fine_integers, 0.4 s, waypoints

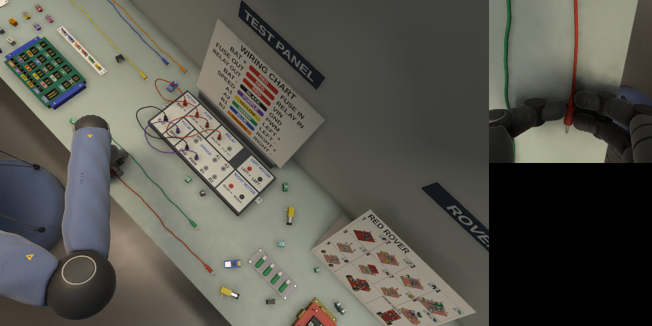R 567 -299 2, 0 0 -100, -97 -25 0, 8, tips 0 -17 159, 15 14 160, -15 14 160. Base. Camera 619 -747 1277, 28 17 -94, 83 -53 15
56724,-29906,231,-24838,19229,14,821,0,-1692,15876,1517,1376,16007,-1517,1384,16020,0,0,0

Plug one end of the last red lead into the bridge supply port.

56679,-29928,119,-24839,19233,18,260,0,-1384,15761,1517,982,15898,-1517,987,15908,3,-1,-1
